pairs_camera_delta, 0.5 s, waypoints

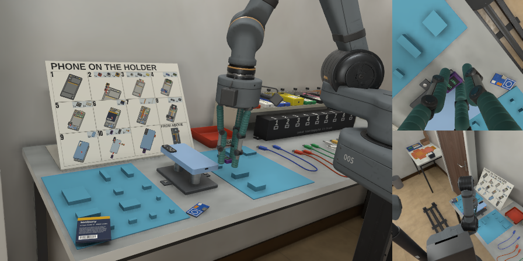R 82 69 822, -9 95 30, 56 30 -77, 24. Base. Camera 390, 10 -95 -30

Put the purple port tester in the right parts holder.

position x=+40 y=+9 z=+130 rotation rx=+0.2 ry=-0.1 rz=+0.3 grip=-3 | base forward=+0 left=+0 turn_left=+0.0
